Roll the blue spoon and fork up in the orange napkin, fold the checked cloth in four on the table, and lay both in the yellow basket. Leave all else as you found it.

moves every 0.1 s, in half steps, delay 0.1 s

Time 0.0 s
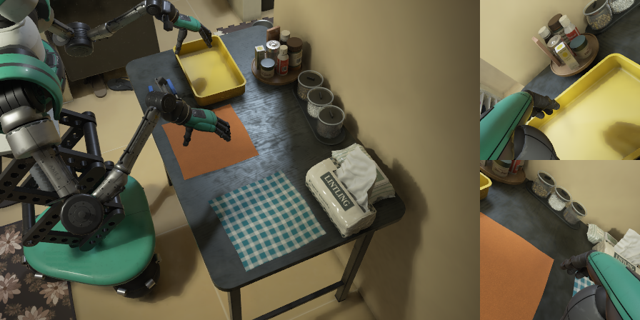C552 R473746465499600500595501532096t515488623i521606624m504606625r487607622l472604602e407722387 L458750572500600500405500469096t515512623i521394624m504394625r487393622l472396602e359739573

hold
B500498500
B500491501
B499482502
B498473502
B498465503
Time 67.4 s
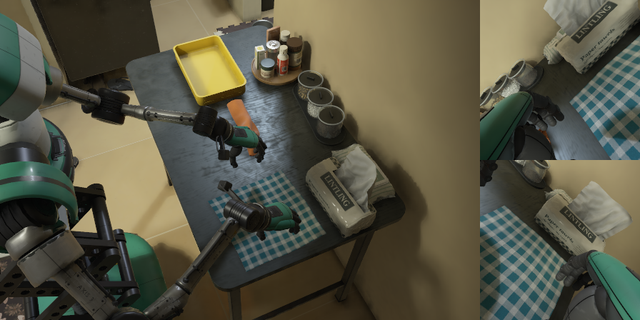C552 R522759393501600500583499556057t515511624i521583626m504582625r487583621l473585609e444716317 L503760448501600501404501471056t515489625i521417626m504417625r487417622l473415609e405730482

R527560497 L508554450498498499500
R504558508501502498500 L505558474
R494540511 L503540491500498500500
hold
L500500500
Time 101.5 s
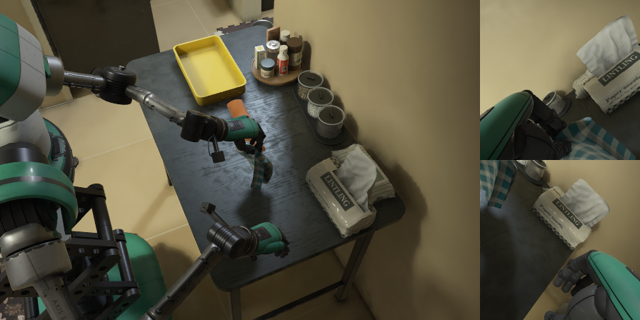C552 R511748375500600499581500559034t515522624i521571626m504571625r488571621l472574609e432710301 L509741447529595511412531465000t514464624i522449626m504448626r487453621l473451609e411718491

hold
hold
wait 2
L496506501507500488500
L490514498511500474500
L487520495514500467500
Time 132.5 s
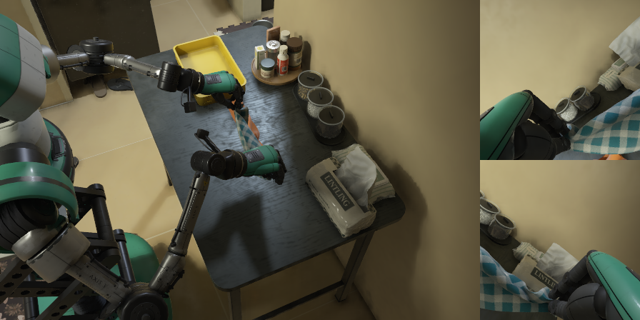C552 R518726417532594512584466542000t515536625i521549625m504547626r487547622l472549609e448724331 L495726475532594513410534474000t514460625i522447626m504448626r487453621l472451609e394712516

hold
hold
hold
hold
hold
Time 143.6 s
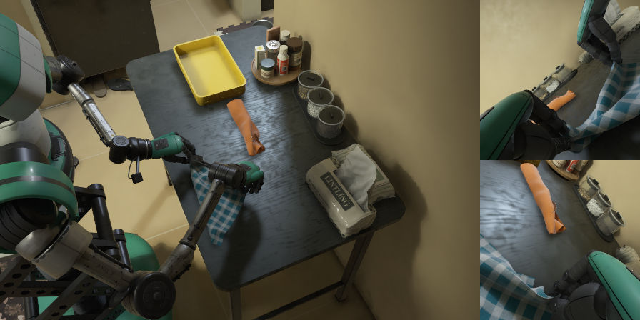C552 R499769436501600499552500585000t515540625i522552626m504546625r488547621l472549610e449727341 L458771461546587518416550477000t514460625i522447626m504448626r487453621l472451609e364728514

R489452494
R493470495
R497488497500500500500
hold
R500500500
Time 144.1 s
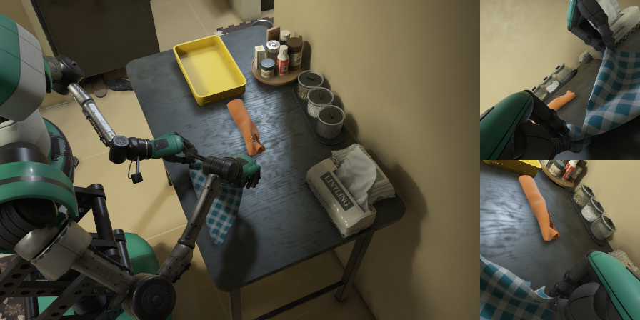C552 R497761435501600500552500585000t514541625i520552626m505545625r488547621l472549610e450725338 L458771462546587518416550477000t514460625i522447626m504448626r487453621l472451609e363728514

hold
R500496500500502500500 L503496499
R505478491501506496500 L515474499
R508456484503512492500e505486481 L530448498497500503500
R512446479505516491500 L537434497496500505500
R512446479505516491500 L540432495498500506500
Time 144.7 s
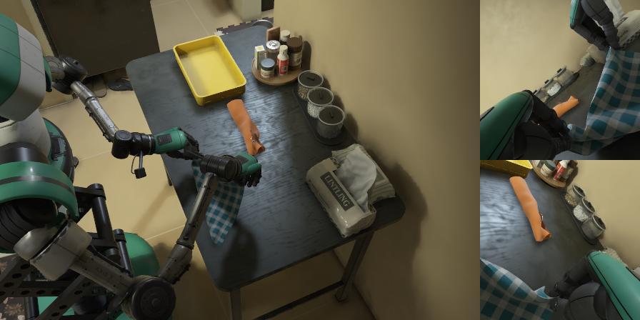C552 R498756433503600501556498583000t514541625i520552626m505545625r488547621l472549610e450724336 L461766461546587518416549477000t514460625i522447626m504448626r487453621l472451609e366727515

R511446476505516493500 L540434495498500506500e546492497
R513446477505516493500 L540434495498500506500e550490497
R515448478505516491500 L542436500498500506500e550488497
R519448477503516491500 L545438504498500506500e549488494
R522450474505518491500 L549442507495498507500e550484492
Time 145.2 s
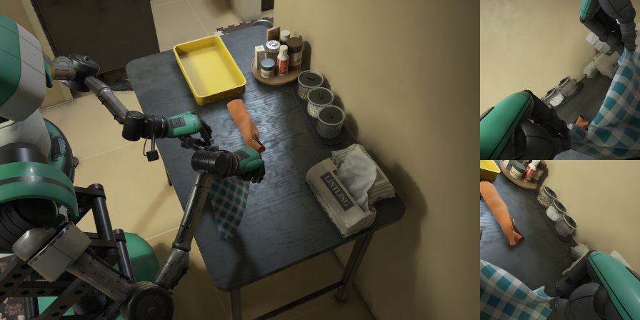C552 R502743428511599505567489573000t514541625i520552626m505545625r488547621l472549610e451721331 L472749460541590516414544476000t514460625i522447626m504448626r487453621l472451609e377725514

R527454473508522490500 L552444510495498507500
R531460473510524491500 L553446513497500508500
R535462474510524491500 L555448513497500508500
R536462472509522493500 L555448513495500507500
R536462472509522493500 L555448513495498507500
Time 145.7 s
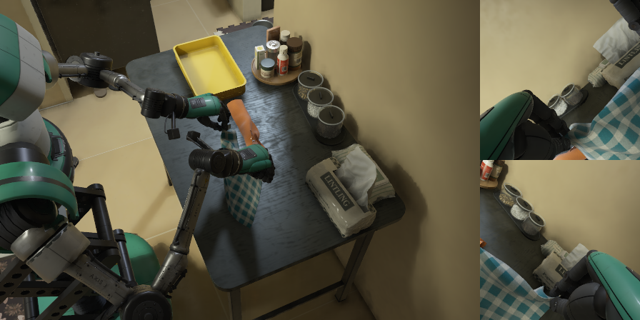C552 R510730420521597509579477556000t514541625i520552626m505545625r488547621l472549610e451719328 L487734463534593514411537474000t514460625i522447626m504448626r487453621l472451609e390721511

R536460472510524491500 L553446513495498507500
R532464476508522490500 L549450511497500508500
R521476484505514493500 L531466507498500506500
hold
hold
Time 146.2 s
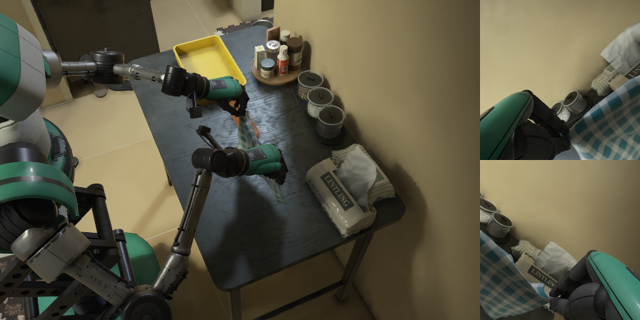C552 R518722415529595511586469541000t514541625i520552626m505545625r488547621l472549610e451718327 L498723466528595511409530472000t514460625i522447626m504448626r487453621l472451609e402715507

hold
hold
hold
L501500503
hold
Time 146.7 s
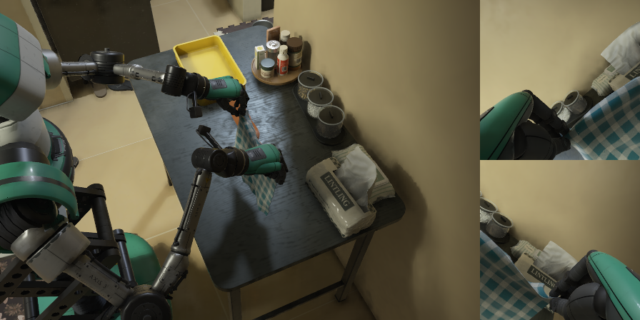C552 R518722415529595511586469541000t514541625i520552626m505545625r488547621l472549610e451718328 L498723466529595511409531472000t514460625i522447626m504448626r487453621l472451609e402715507

L499500502
hold
hold
hold
hold
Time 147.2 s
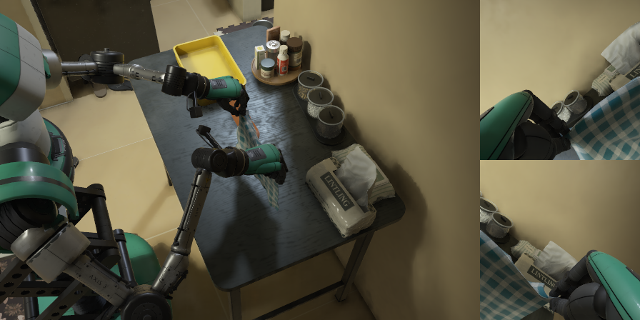C552 R518722415529595511586469541000t514541625i520552626m505545625r488547621l472549610e451718328 L498723466529595511409531472000t514460625i522447626m504448626r487453621l472451609e402715507

hold
hold
hold
hold
hold
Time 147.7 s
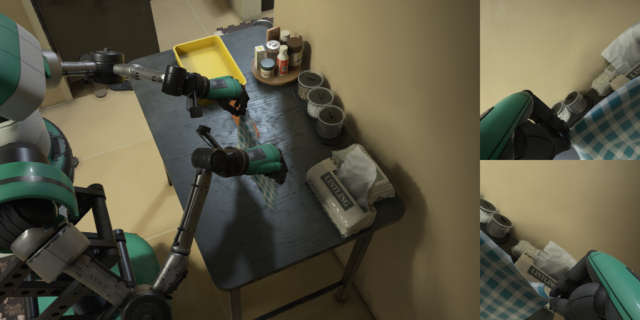C552 R518722415529595511586469541000t514541625i520552626m505545625r488547621l472549610e451718328 L498723466529595511409531472000t514460625i522447626m504448626r487453621l472451609e402715507

hold
hold
hold
hold
hold
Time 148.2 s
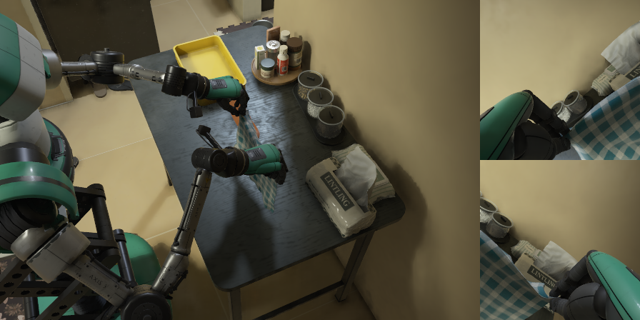C552 R518722415529595511586469541000t514541625i520552626m505545625r488547621l472549610e451718328 L498723466529595511409531472000t514460625i522447626m504448626r487453621l472451609e402715507

hold
hold
hold
hold
hold
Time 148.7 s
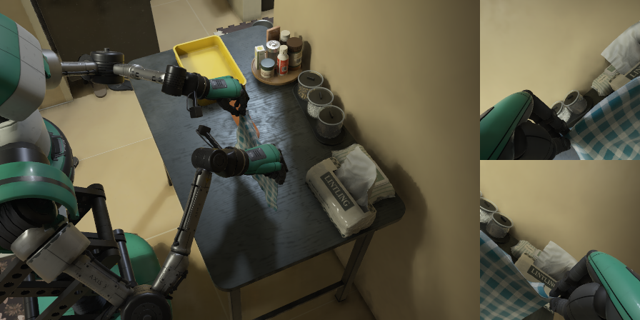C552 R518722415529595511586469541000t514541625i520552626m505545625r488547621l472549610e451718328 L498723466529595511409531472000t514460625i522447626m504448626r487453621l472451609e402715507

hold
hold
hold
hold
hold
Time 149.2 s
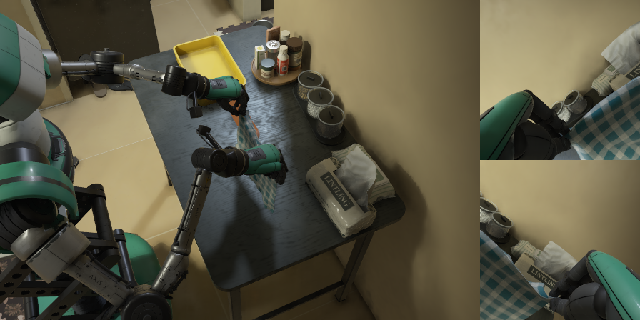C552 R518722415529595511586469541000t514541625i520552626m505545625r488547621l472549610e451718328 L498723466529595511409531472000t514460625i522447626m504448626r487453621l472451609e402715507

hold
hold
hold
hold
R510524502501500496500 L509524505502500494500e492504505
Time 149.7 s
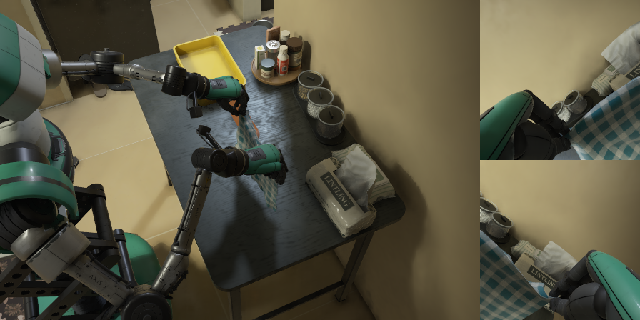C552 R518722415529595511586469541000t514541625i520552626m505545625r488547621l472549610e451718328 L498723466529595511409531472000t514460625i522447626m504448626r487453621l472451609e402715507

R516548502503500492500 L514548509503500491500
R501564496503500491500 L499562504503500491500
R479560488503500491500 L477562494503500492500
R456556480501500496500 L457558484
R445550476e463502457 L445550480500500500500
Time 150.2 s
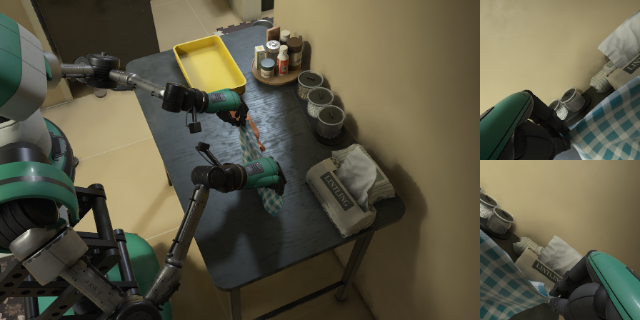C552 R517735414535593513584463540000t515541625i520552626m505545625r488547621l472549610e446722324 L497736466534593513411537473000t514460625i522447626m504448626r487453621l472451609e397719508

R441548474499500504500e464496457 L440548478499500504500
R441548474498500506500e466496460 L442548477498500506500
R445546476497500508500e468496465 L444548478497500508500
R446544478495500509500e472494471 L446546478496500511500
R446542478493500512500e477490475 L448540479496500511500
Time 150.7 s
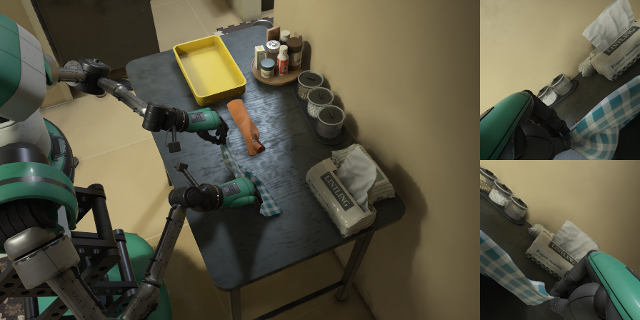C552 R502747408531594512585467541000t514541625i520552626m505545624r488547621l472549610e436722314 L482748460531594512410533472000t514460625i522447626m504448626r487453621l472451609e387725509

R447542476493502512500e479490475 L447540481495500513500
R447542476495500513500 L445542480495500513500
R452538479495500513500 L452538480495500513500
R469522487497500509500 L470524489
L489508496499500504500
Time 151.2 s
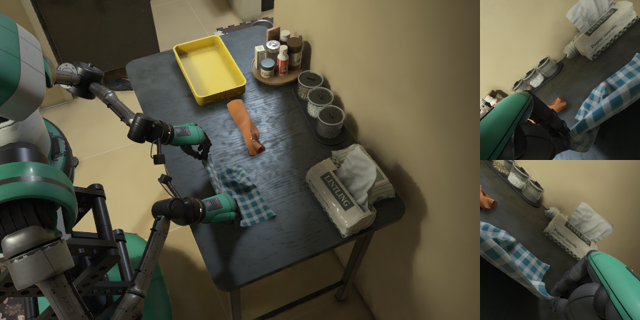C552 R489757403522597508588477542000t514541625i520552626m505545624r488547621l472549610e430719307 L469757455521597508407523471000t514459625i522447626m504448626r487453621l472451609e381728509

R500500500
hold
hold
hold
R523470500 L522470504e525488501
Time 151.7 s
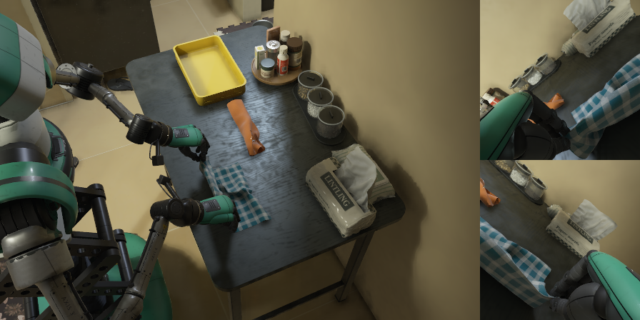C552 R488758403520598507588479542000t514541625i520552626m505545625r488547621l472549610e430719307 L468759454520598508407521471000t514459625i522447626m504448626r487453621l472451609e380729509

R544444501501500498500 L543444505501500498500e544482497
R557430501501500496500 L556428505e552480491
R559430502 L556430505501500498500e551480489
R559428502501500496500 L556428505501500496500e553476487
R557430506 L557432508501500496500
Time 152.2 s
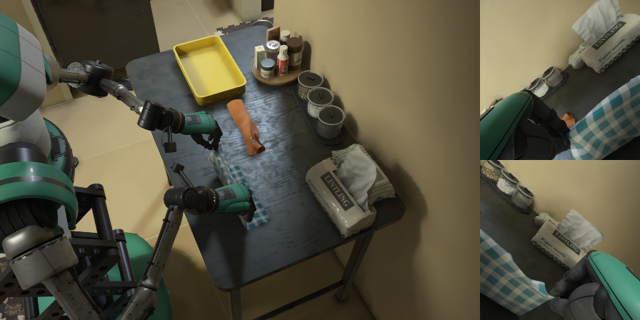C552 R498746403521597508588477542000t514541625i520552626m505545624r488547621l472549610e436717309 L478746455521597508407522471000t514459625i522447626m504448626r487453621l472451609e390725507

R562442512501500496500 L560442516501500496500
R566454518502500494500 L564454523502500494500
R568462523503500492500 L565462526503500492500
R568464525503500492500 L566464528503500492500
R568464525503500492500 L566464530502500494500
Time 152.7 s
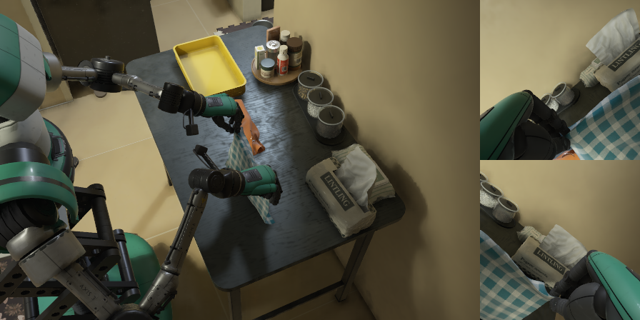C552 R516731407525596510587473542000t515541625i520552626m505545624r488547621l472549610e445717318 L495732460525596510408527472000t514459625i522447626m504448626r487453621l472451609e401719504

R568466525501500492500 L566464530502500494500
R570466525501500492500 L566466530503500492500e530470494
R568468525503502492500 L566468528503500492500
R564476523503502492500 L562476529503500492500
R555488520503500491500 L553488524503500491500
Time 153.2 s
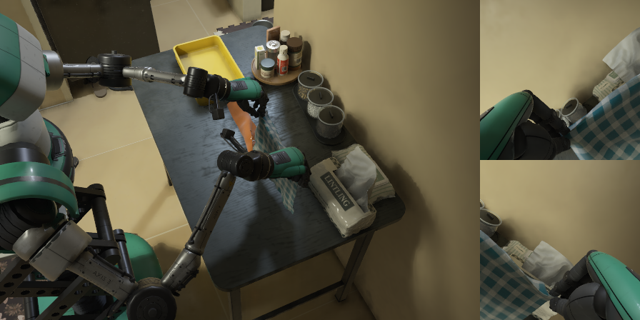C552 R532724413530595511586468541000t515541625i520552626m505545624r488547621l472549610e454717331 L511724466529595512409532472000t514459625i522447626m504448626r487453621l472451609e409713501

R527510508503500491500 L525512513504500489500
R496534494504500489500 L494534500504500489500
R464548481504500489500 L460548488504500489500
R442550473503500491500e452522440 L442550479503500491500
R432550471503500492500e449514437 L432550475503498492500e451534518
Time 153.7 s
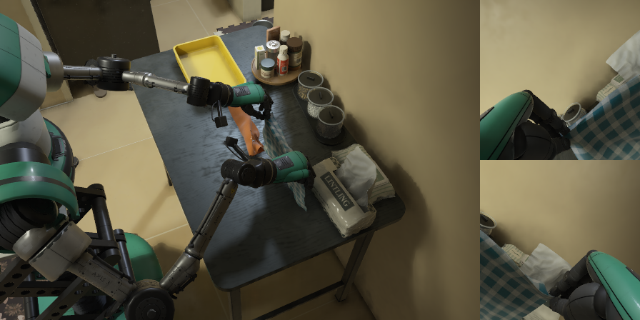C552 R534729414538591514582460540000t515541625i520552626m505544624r488547621l472549610e452719331 L513730467538591514412541474000t514459625i522447626m504448626r487453621l472451609e407715501

R430550470 L430550475
R430548470 L429548474502500501500
R430546470499500504500 L429548474500500506500
R431544468495500507500 L429546474497500508500
R431544468495500509500 L429544474497500508500e463520508
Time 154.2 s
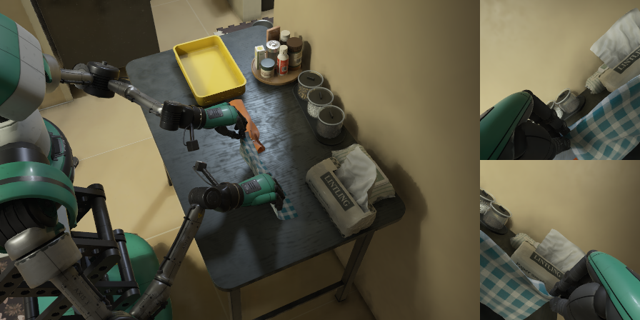C552 R518740408539591515582458539000t515541625i520552626m505544624r488547621l472549610e439722317 L497741460539591515413542474000t514459625i522447626m504448626r487453621l472451609e395724504

R434542470494500511500 L432542475497500509500e468516507
R437540473495500513500 L438542477495500513500e473514503
R443538475495500515500 L442540479494500517500e477514500
R445538476492500516500 L444538480494500517500e479512499
R447536476491500518500 L445536480493498519500
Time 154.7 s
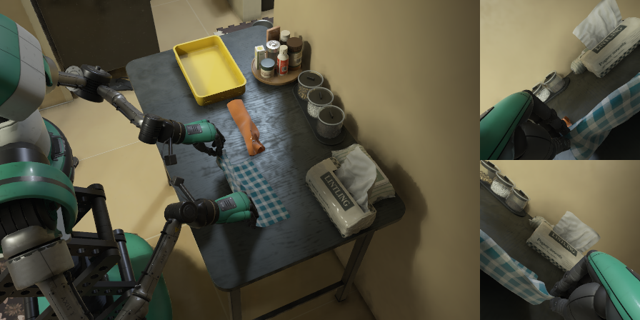C552 R499752401529595511586469541000t515541625i520553626m505544624r488547621l472549610e431719307 L479753453529595511409531472000t514459625i522447626m504448626r487453621l472451609e387728505

R451534478492500516500 L449534482494498517500
R468522484494500511500 L466522488496500511500
hold
hold
hold
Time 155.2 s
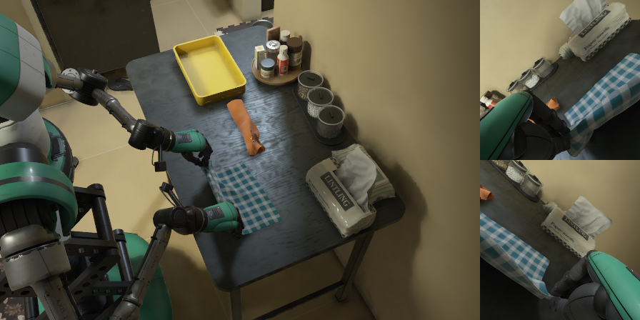C552 R490758397520598507588479542000t515541625i520553626m505544624r488547621l472549610e428716303 L470759450520598508407521471000t514459625i522447626m504448626r487453621l472451609e384731505

hold
hold
R521500506497496508500 L508500503495490509500
R542502513492490516500 L516502504492480516500
R555504518491488520500 L523504506488476521500
R553506519491488520500 L526506510488480521500
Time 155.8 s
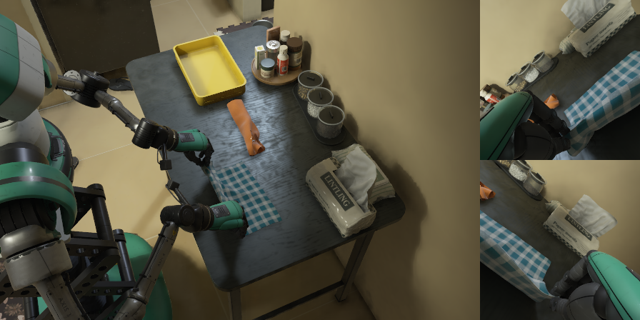C552 R494758398515599505588484545000t515541625i520553626m505544624r488547621l472549610e431717306 L471759450514599506408515464000t514459625i522447626m504448626r487453621l472451609e387732502

R549506522490492522500 L531510515487488523500
R545510523488498521500 L535512521490496522500
R541514523489500519500 L538516524491498520500
R539520521492500516500 L537520522491500514500e523488496
R534524517495500509500 L531526520495500507500
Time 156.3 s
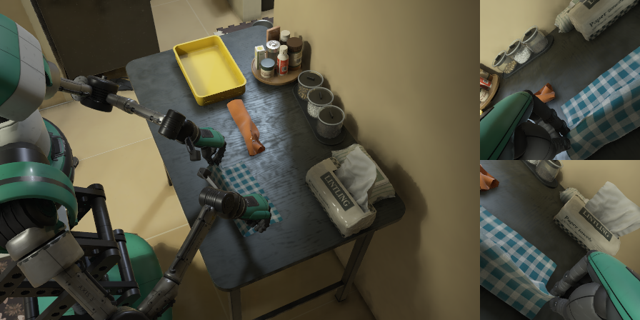C552 R505761404496600497586505550000t515541625i520553626m505545624r488547621l472549610e443722320 L479762453494600498411494455000t514459625i522447626m504448627r487453621l472451609e395731496

R529528515 L526528516
R523530513 L521528514501500498500
R520530509501500496500 L517528512501500496500
R515530505505500493500 L514530509505500493500
R511528504506500489500 L511528506506500489500
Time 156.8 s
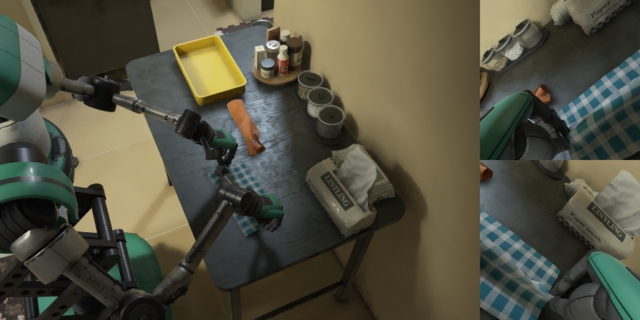C552 R512768408492600495586510550000t515541625i520553626m505545624r488547621l472549610e446724328 L485769457492600496411491455000t514459625i522447626m504448627r487453621l472451609e397730495

R509526503507500488500 L509526505507500488500
R508526503506500489500 L506526506506500489500
R506516502503500492500 L504518506
L501508504
R503502499501500498500
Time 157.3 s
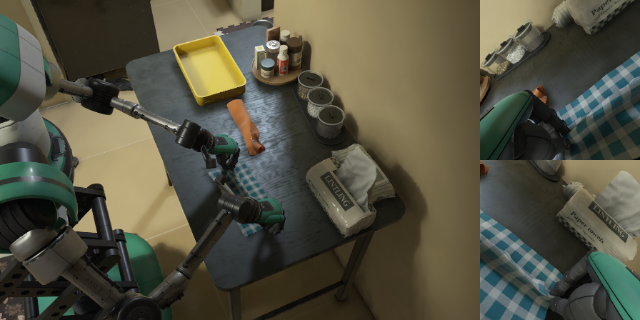C552 R515774409499600499586501551000t515541625i520553626m505545624r488547621l472549610e444727328 L488775458500600500411500455000t514459625i522447626m504448626r487453621l472451609e395732495

R501502498
hold
hold
hold
R502502501 L499506502
R502506501497500501500t501510496i500493497m500503500r499505501l499504501 L500510500499500502500t502488496i499506498m500501498r500496501l499496501
